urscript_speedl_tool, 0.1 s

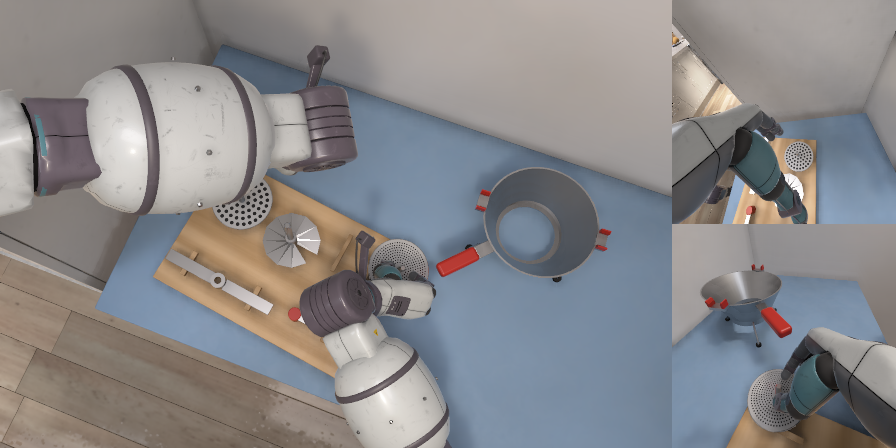R 118 1103 210, 3 86 50, 91 19 -38, 14, tips 21 33 153, 23 82 155, 9 54 93. L -99 867 346, 17 97 19, 98 -18 2, 119, tips 21 14 152, 30 -130 154, 6 -130 154. Base. Camera 1156, 0 96 27, 100 0 0

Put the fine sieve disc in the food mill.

speedl(in_tool([0.003, 0.010, 0.053, 0.00, 0.00, 0.00]), a=5) # right
rq_move(225) # right
set_thumb([0.000, 0.000, 0.000]) # right
set_index([0.000, 0.000, 0.000]) # right
set_middle([0.000, 0.000, 0.000]) # right
speedl(in_tool([0.000, 0.000, 0.000, 0.00, 0.00, 0.00]), a=5) # left
rq_move(0) # left
set_thumb([0.000, 0.000, 0.000]) # left
set_index([0.000, 0.000, 0.000]) # left
set_middle([0.000, 0.000, 0.000]) # left
set_base([0.000, 0.000, 0.00])
